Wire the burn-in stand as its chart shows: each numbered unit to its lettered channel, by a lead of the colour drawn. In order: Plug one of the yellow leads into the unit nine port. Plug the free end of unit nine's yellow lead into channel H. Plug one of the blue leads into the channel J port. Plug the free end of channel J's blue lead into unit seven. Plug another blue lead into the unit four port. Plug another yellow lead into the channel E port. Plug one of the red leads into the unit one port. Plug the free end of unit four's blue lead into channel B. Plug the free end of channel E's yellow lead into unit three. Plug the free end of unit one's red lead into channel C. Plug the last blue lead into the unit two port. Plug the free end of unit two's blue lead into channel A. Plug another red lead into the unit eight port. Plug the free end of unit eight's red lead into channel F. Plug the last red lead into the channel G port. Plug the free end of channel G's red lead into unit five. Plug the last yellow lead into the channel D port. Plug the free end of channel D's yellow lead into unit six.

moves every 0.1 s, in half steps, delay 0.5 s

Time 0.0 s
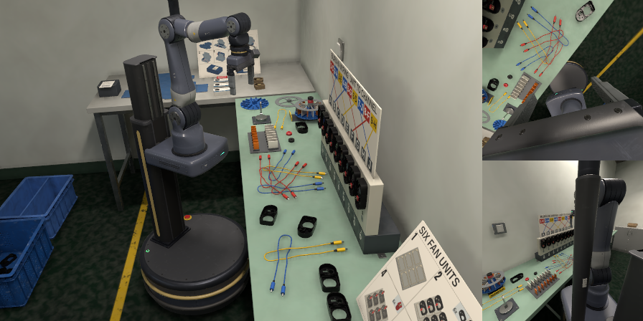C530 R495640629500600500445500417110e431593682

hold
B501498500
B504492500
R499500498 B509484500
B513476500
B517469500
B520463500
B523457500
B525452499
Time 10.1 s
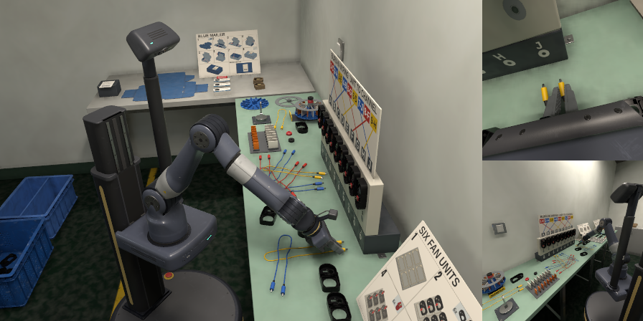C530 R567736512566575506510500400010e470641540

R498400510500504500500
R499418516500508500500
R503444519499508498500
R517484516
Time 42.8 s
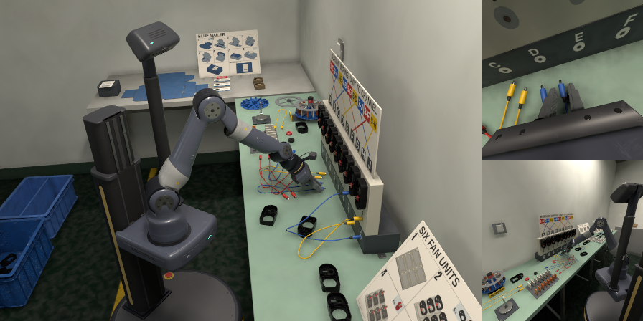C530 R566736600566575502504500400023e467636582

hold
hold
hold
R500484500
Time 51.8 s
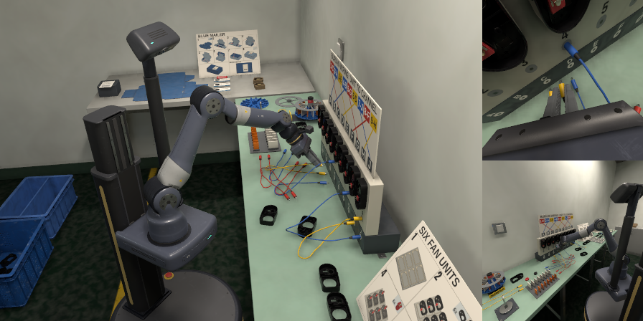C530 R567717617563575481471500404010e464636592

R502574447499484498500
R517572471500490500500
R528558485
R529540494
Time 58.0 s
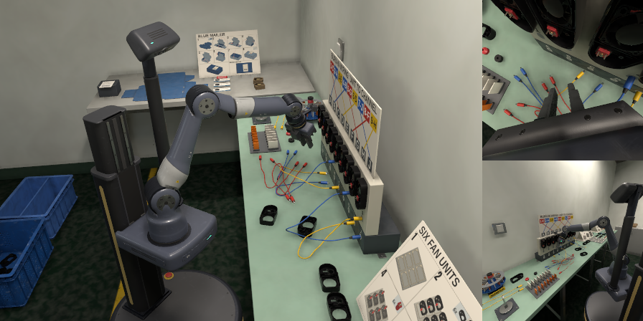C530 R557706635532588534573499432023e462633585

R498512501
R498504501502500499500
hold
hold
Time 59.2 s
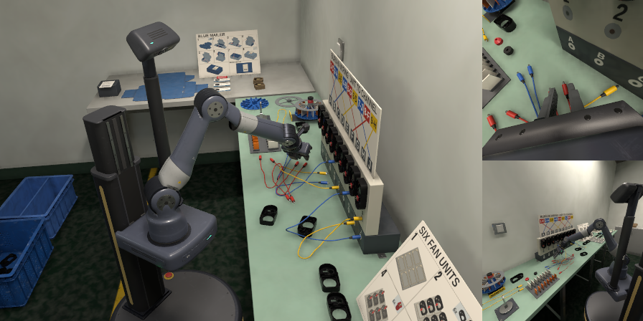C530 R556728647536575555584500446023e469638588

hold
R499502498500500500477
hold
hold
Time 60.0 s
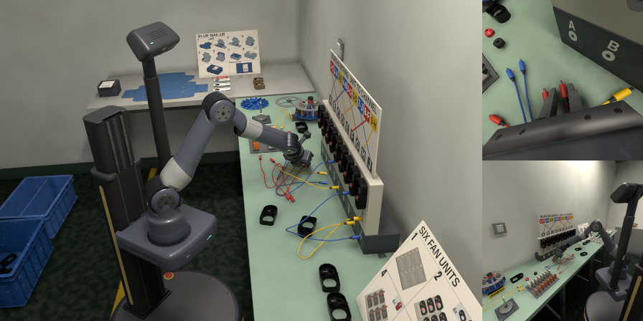C530 R557736648534575557586500448017e474643590

R500462500500502500500
R501446506500512500500
R503442510500524500500
R506448512500532500500
R507458514500534500500
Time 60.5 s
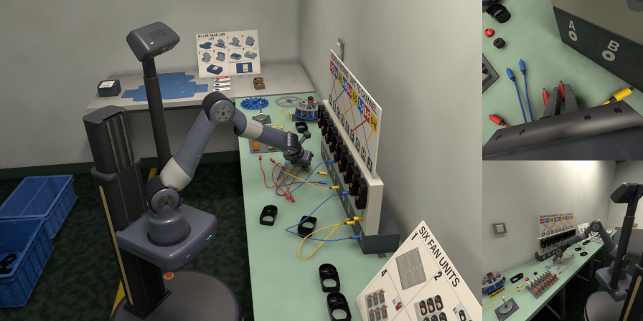C530 R557736648534575557586500449011e474643590

R506460517500534500500
R505456515500536500500
R505454513500536500500
R505456513500536500500
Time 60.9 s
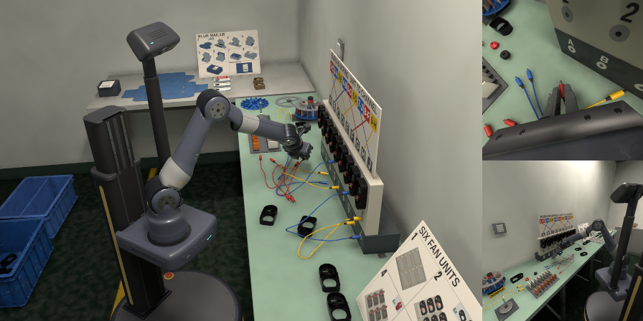C530 R557726650539575553580500441011e469639590

R506458512500536500500
R506456512502536499500
R506458512501538497500
R505466513499536498500
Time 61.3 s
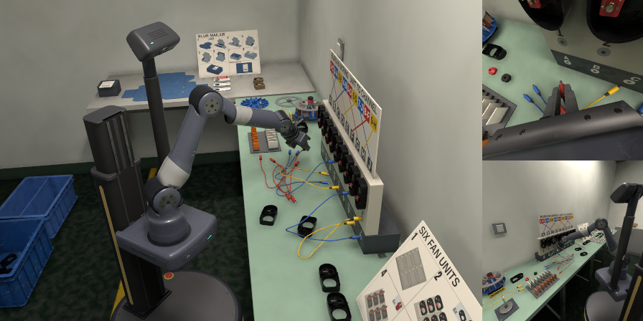C530 R559718653551576541562500422011e463636592

R505482513500536500500
R506498512500536500500
R521514510500528500500
R535526507500518500500
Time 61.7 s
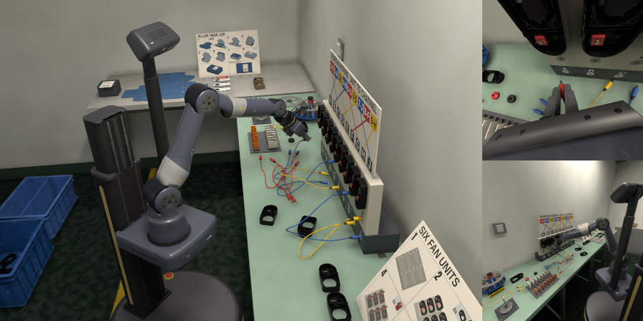C530 R561708656560576526539500408011e460636596

R535526502502510499500
R525520501
R513508500
R506504499
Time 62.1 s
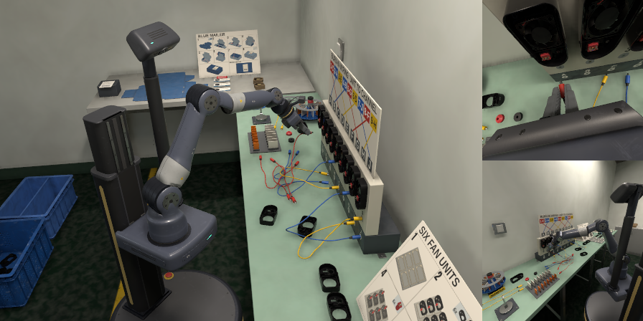C530 R562704659565575508513500401011e461639602

hold
hold
hold
hold
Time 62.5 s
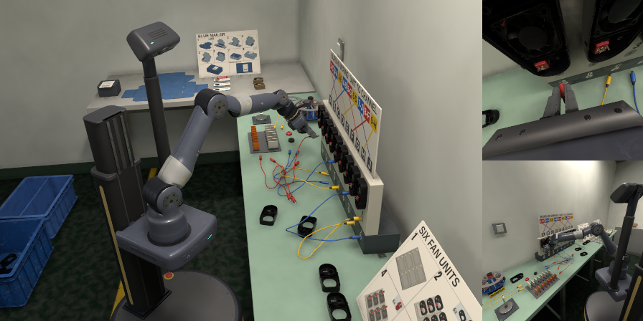C530 R569709660566575502504500400011e467645607

hold
R504496498
R507496496
R510496497
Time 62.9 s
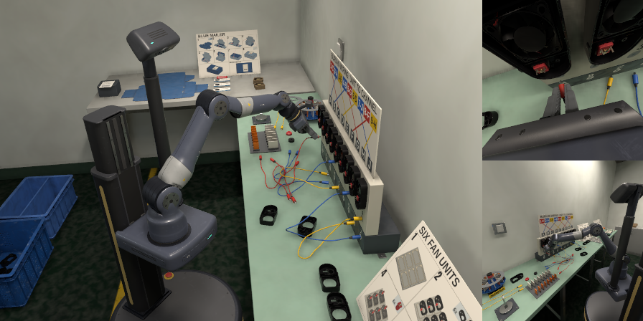C530 R570710660566575503504500400011e468646607

R511496499500500500500
R513498500
R515500499
R515498499
R518498500
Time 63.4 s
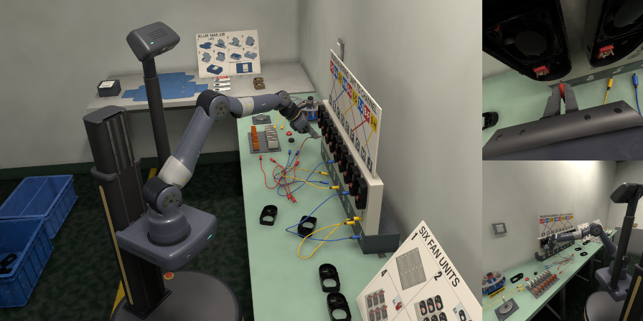C530 R571710660566575503504500400011e468646607

R516498501
R513498500
hold
R506498499
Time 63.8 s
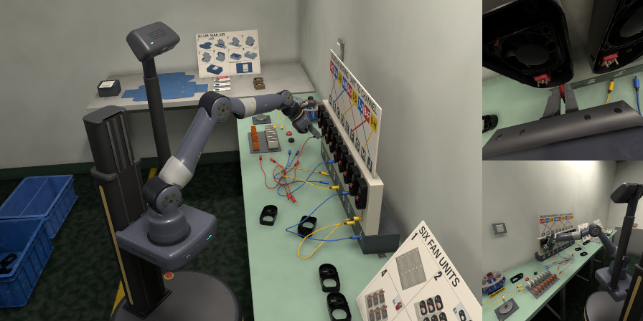C530 R573710660565576502504500400011e470648608

hold
R504498498
R502498499501500497512
hold
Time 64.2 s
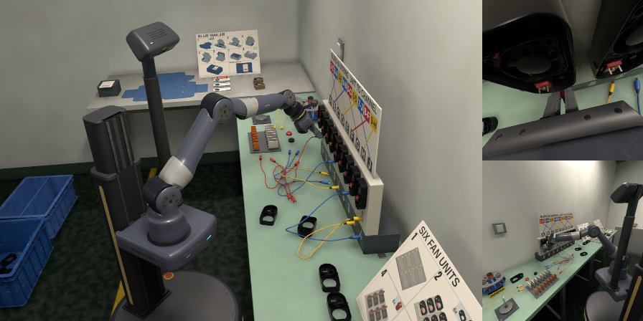C530 R575710660565576502504500400011e472650608

R499498498
hold
R495496498
R483486497
R466470495
R442456487500502500500
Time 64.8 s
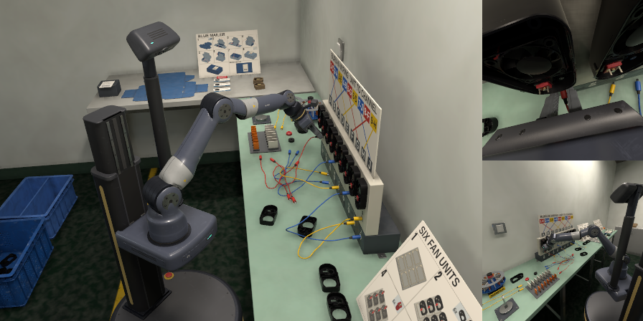C530 R575710660566575502504500400023e471649608

R426454473500504500500
R426466448500512500500
R440486418500520500500
R472498397501524502500
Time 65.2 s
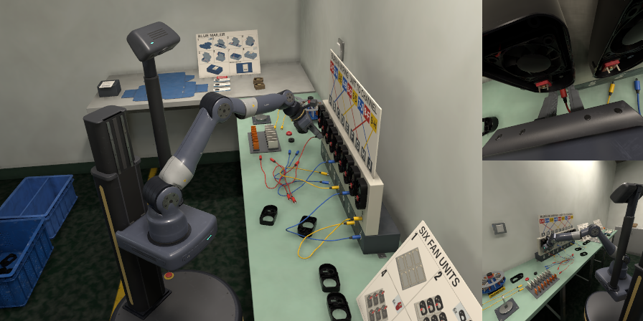C530 R574709660566575502504500400023e470648608

R500502386499526503500
R515512384498528501500
R521522391500528500500
R531544408500522500500
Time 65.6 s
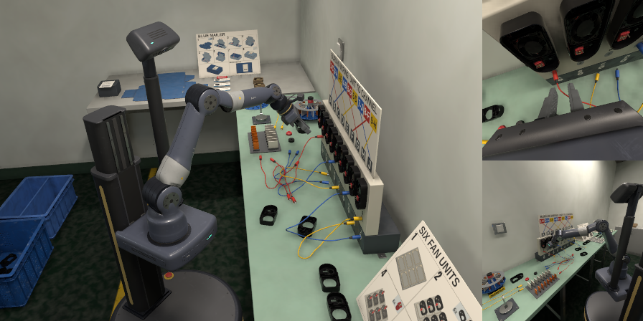C530 R560700654566575500499500400023e458637601

R538566425500518500500
R539578449498514501500
R536574470500508500500
R528558484
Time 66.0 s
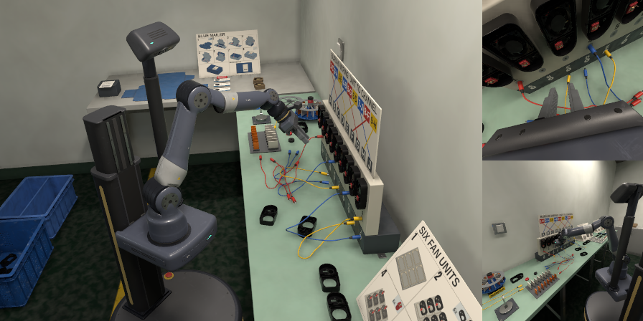C530 R557701631565575487481500402023e454631592

R515534490499502498500
R508516494
R504506498
hold
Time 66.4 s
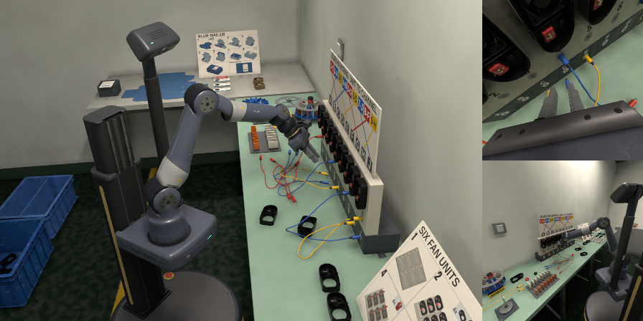C530 R565714614562576478467500406023e462635591

hold
R497500499
hold
hold
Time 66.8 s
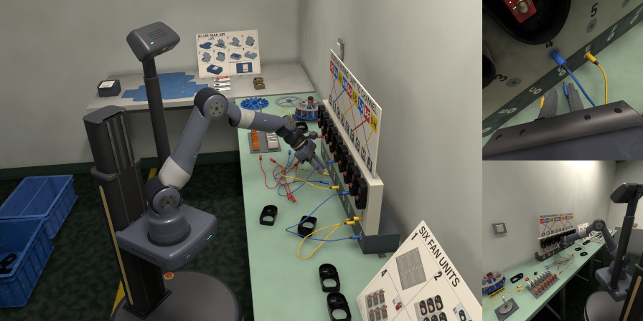C530 R570724612562575477465500406023e468639592

hold
R503514496
R506532495
R508548494
R506550495
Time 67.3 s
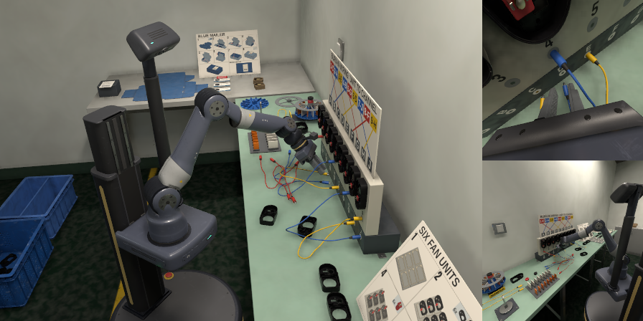C530 R570724612562575477465500406023e468639592

R504540495
R501522497
R498510501
hold
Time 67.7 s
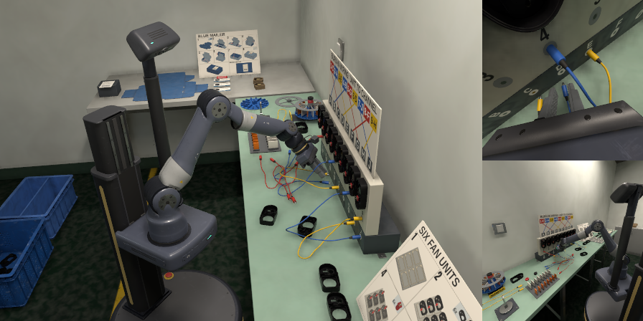C530 R571729611562575477465500406023e470641593

R497502499501500502500
R497502499501500502478
hold
hold
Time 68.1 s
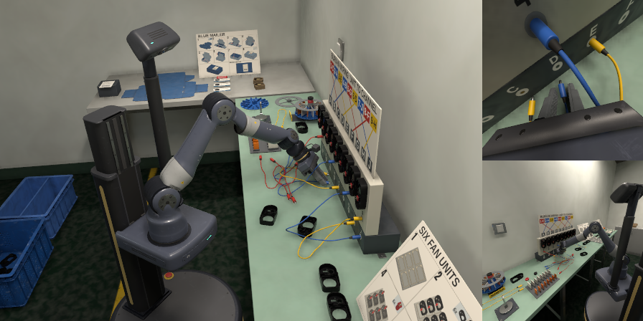C530 R572736611562575477465500406023e474644594

hold
hold
hold
R499480498
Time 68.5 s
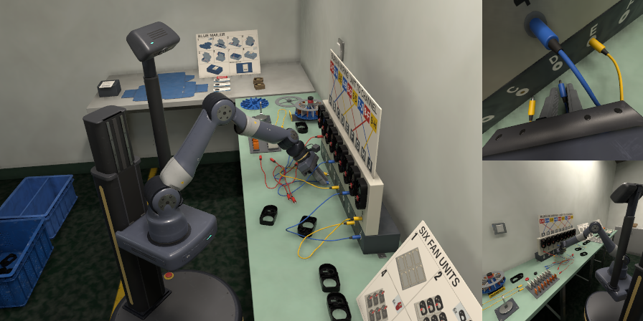C530 R572736611562575477465500406015e474644594

R497458504
R491436527500490500500
R481432555500480500500
R475448578500472500500
R470472591500466500500
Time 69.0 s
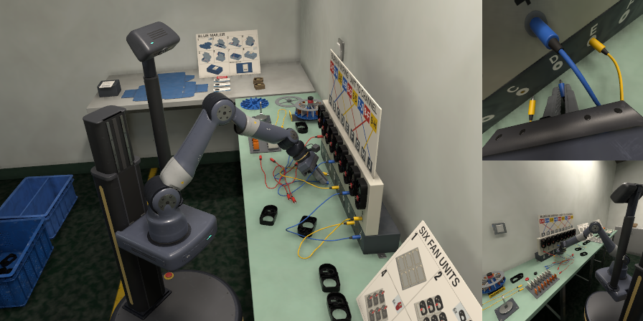C530 R572736611562575477465500406011e474644594

R469486597502464499500
R472492591502464499500
R496512563500476500500
R522530534500488500500
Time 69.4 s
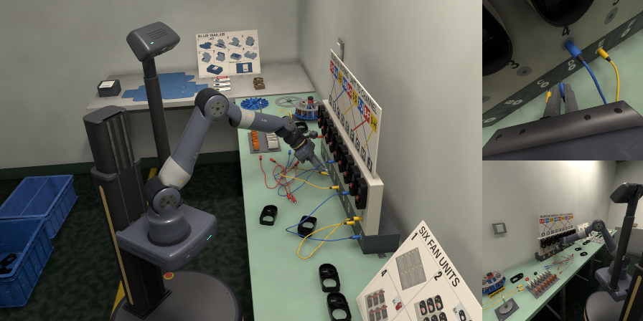C530 R570723619564575483475500403011e468640594

R530532514502494499500
R526522502
R514512497
R506506499
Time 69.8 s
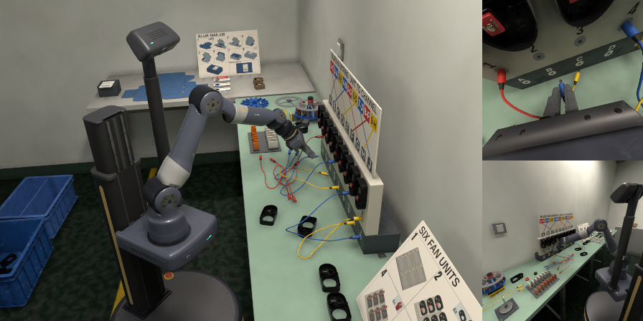C530 R564721639566575500500500400011e463638597

hold
R499498498
hold
hold
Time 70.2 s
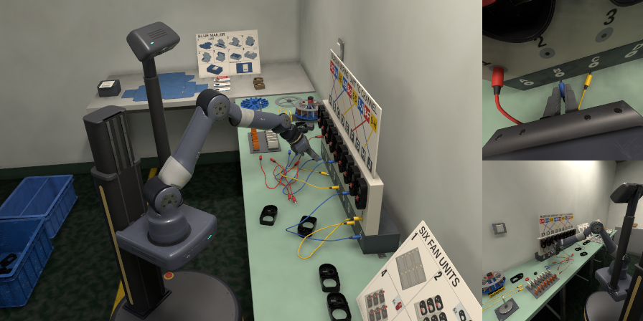C530 R570727642566575503504500400011e469643600

R499496498500500496500
R499496498501500493500
R501496497
R506498499
R511500499
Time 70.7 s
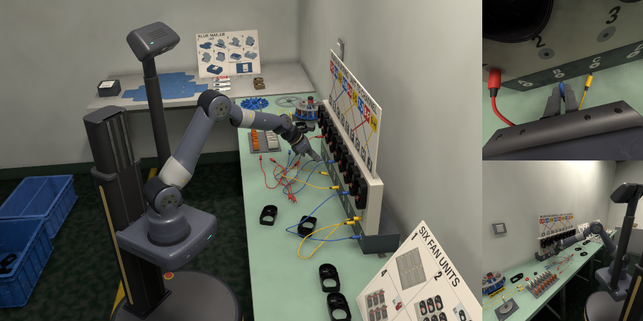C530 R571728642566575503504500400011e470644601

R513500498
R513498500
R515498499
R518496500
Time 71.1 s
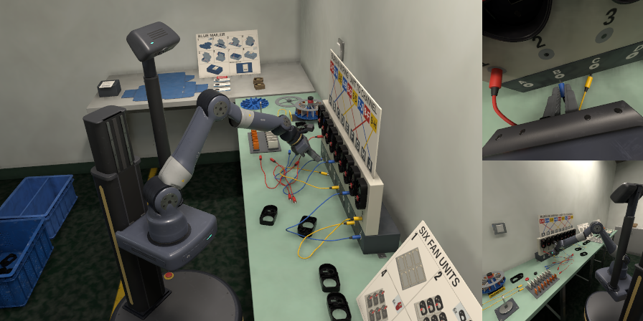C530 R571727642568573503504500400011e469643600

R520496499
R518496500500500496500
hold
hold
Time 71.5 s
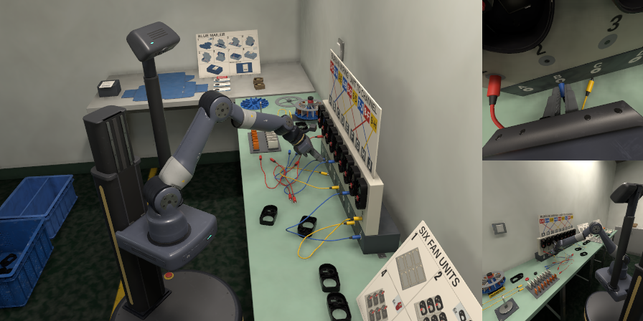C530 R573728642568573503504500400011e471645601

R504496498
R501496497501500497512
R499496498
hold
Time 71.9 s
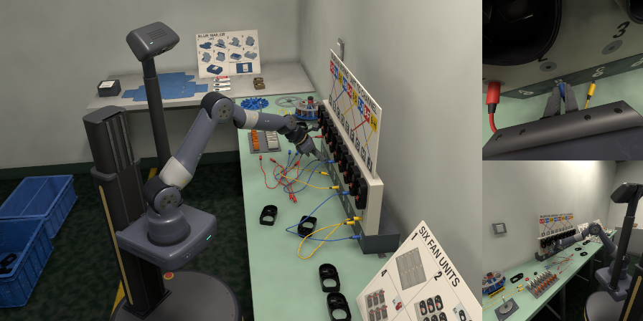C530 R575728642568574502504500400011e472646601

hold
R497496499
R487482497
R474466498
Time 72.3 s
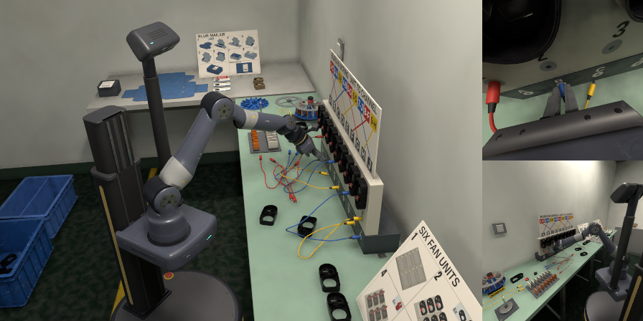C530 R575728642568573503504500400013e472646601

R465448493500504500500
R464438487500512500500
R481454476501522502500
R502478468500530504500
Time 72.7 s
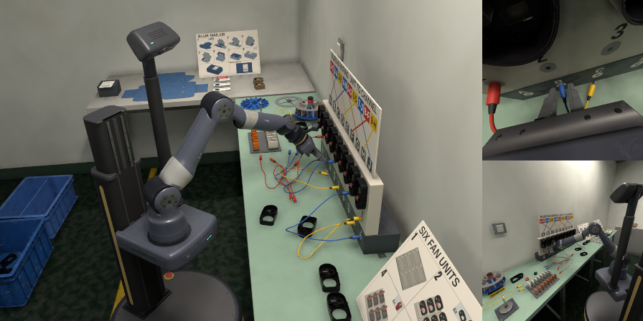C530 R576727642568573503504500400023e472646601

R512496462500534504500
R512502462499536503500
R510520466499532503500
R506538472501526502500
